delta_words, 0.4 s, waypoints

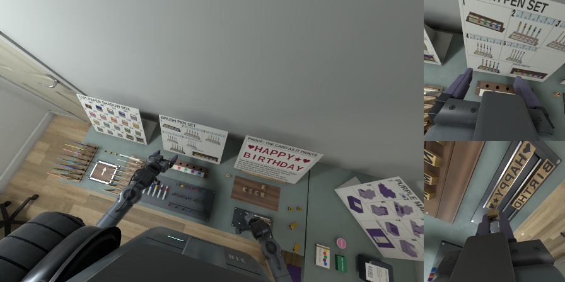R 214 936 -181, 0 100 0, 44 0 -90, 23. L -250 777 173, 18 74 65, 96 0 -26, 94. Base. Camera 1006, 0 95 31, 100 0 0

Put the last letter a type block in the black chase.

R right 6 down 4 near 35 cw 35 close 10 L right 0 tipaway 0 B500500500
